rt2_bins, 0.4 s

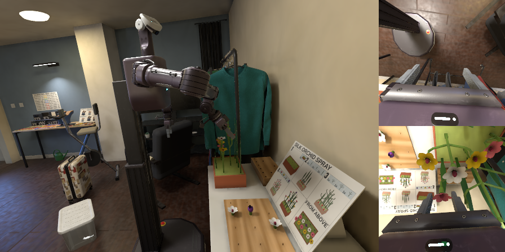R 466 -113 308, 57 2 -82, -3 100 0, 47. L 46 365 210, 0 0 -100, 0 100 0, 110. Base. Camera 310 -1070 614, -7 97 -24, 99 4 -10

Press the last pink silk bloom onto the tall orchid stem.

0 128 128 128 128 128 128 123 128 128 128 128 128 128 0 128 128 128
